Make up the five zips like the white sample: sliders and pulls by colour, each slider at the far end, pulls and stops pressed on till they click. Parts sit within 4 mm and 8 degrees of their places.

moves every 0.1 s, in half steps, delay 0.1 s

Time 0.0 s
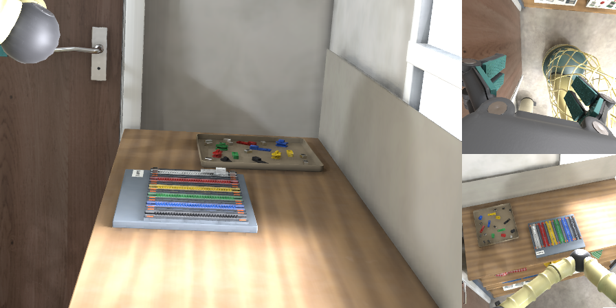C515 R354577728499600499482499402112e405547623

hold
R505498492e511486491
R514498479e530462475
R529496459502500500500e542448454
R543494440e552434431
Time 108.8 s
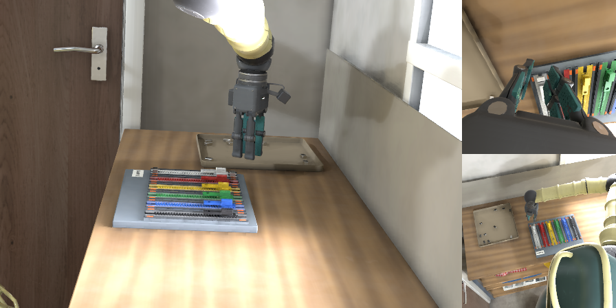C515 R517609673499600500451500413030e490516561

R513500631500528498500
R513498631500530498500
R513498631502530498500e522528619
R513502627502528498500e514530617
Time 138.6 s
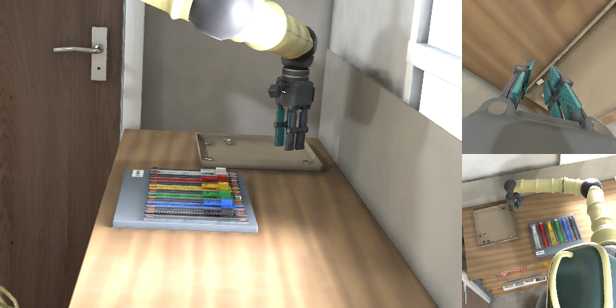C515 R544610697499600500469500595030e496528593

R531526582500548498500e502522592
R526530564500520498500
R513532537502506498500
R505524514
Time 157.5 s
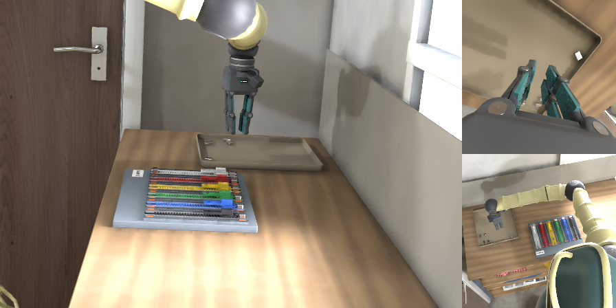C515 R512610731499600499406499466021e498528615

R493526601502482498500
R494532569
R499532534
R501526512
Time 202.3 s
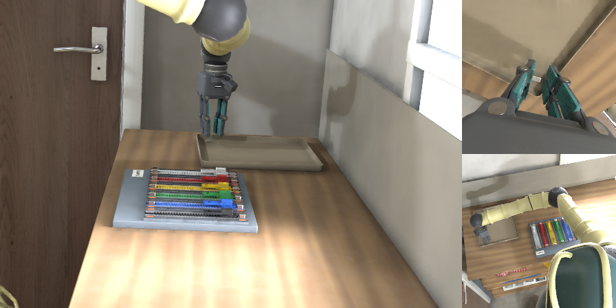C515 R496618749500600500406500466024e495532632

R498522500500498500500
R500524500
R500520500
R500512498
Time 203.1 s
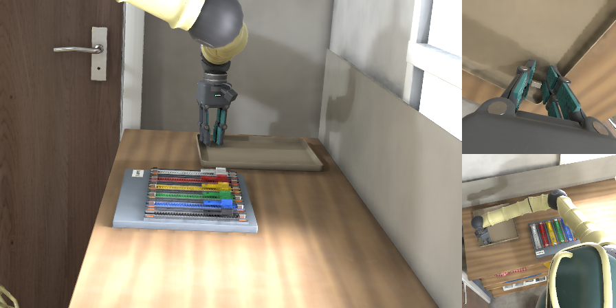C515 R496623749500600500406500465024e493535633

hold
hold
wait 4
R498500500
R498500498
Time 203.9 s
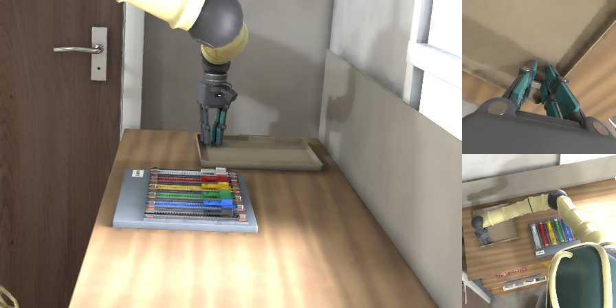C515 R496624749500600500406500465019e493535633

hold
hold
hold
R500478500
R497456494
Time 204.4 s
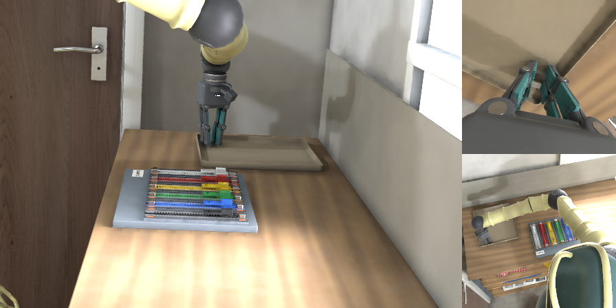C515 R496623748500600500406500465019e494534632

R495442468500498500500
R491442437500492500500e518474432
R486454401500482500500e518476400
R481474375498472500500e514474378
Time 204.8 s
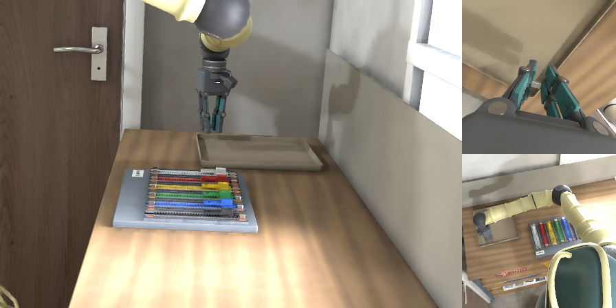C515 R494610736501600501409501459019e497528618

R480488361498466502500e507472369
R480496359498464502500e497476368
R480500359498462502500e489476368
R478502359498462502500
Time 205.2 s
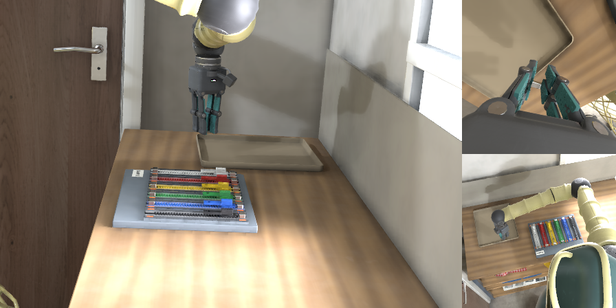C515 R491609710501600501421501439019e497522589

R478502357498462500500
R478500359498462500500e469464372
R478502359498462502500e461462371
R478502359498462502500e453460374
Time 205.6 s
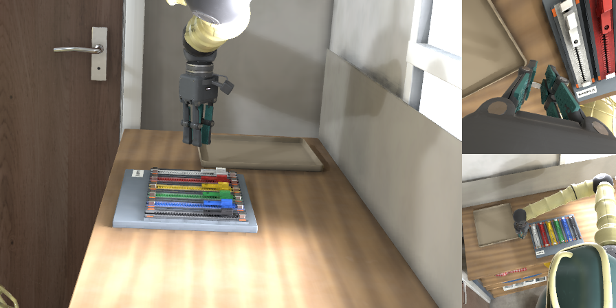C515 R486609680501600501441501419019e491514561

R480500359498462500500e445456376
R480500359498462500500e437454379
R478502359498462500500e430452382
R478502359498462500500
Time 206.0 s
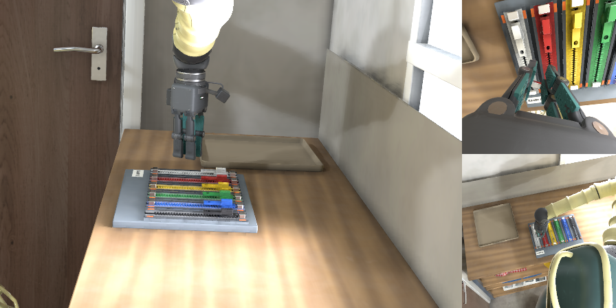C515 R482609649500600501466501406019e478504535

R480500361498462500500
R478500363498464500500
R478502363498468500500
R481508367498472500500
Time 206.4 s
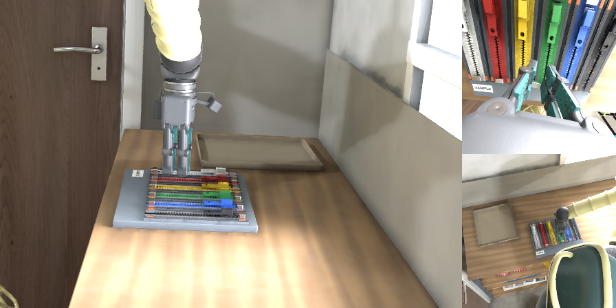C515 R477609615501600500496500400019e459492513

R482516385498484502500
R486522409498494502500
R491526443500498500500
R495528470
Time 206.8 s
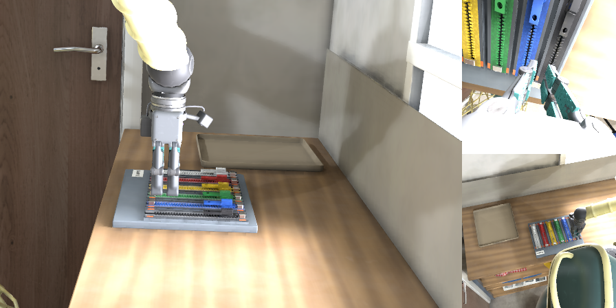C515 R474614595500600500504500400019e446484503

R499516490
R500504498
hold
hold
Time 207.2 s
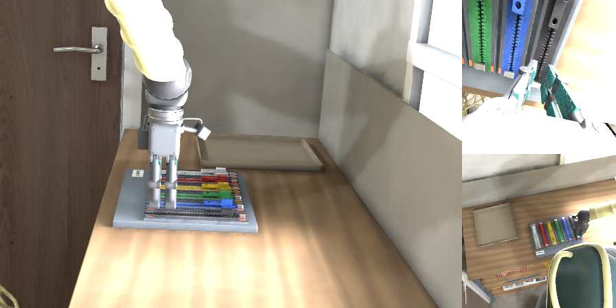C515 R474616594500600500504500400019e446485503

R498504502
R498510502
R500512502
R500512502
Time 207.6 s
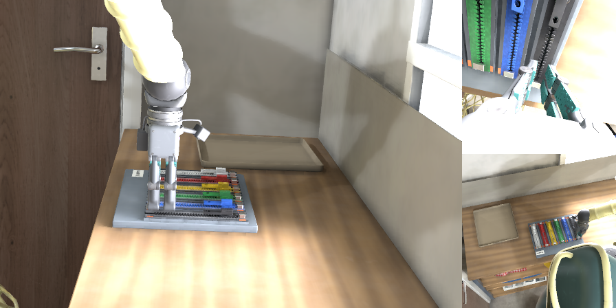C515 R474618594500600500504500400019e447485504

R498514502
R498514502
R498508500
hold
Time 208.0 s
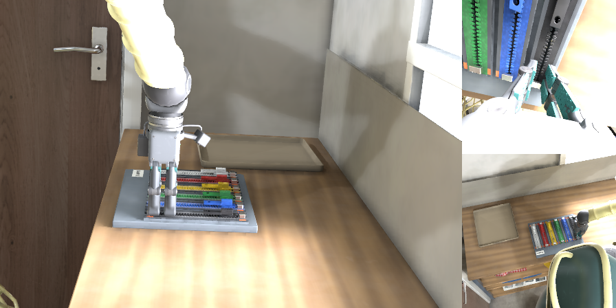C515 R474619594500600500504500400019e448486504

R498504500
R498502500
R496502500
R494502501
hold
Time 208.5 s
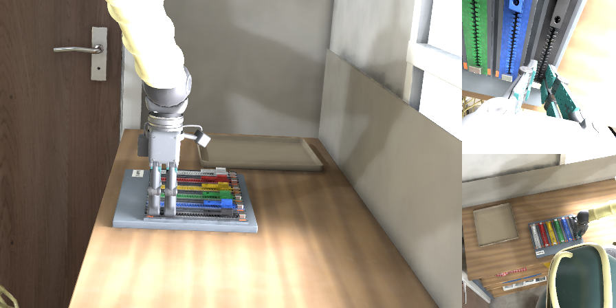C515 R474619594500600500504500400019e448486504

hold
R494502501500500500515
R494502501500500500511
hold
